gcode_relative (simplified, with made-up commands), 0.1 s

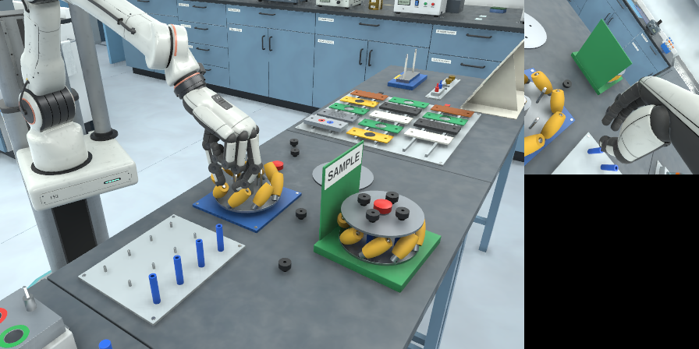R 659 253 150, 7 -13 -99, 78 62 -3, 19, tips 21 46 176, 33 86 178, 9 87 178, -14 57 93, -30 55 85. Camera 1399 -117 616, -75 45 -48, 53 85 -2

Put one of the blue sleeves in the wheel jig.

G91 G1 X6.8 Y-13.1 Z-9.8 A1.8 B1.1 C-2.2 S19.5
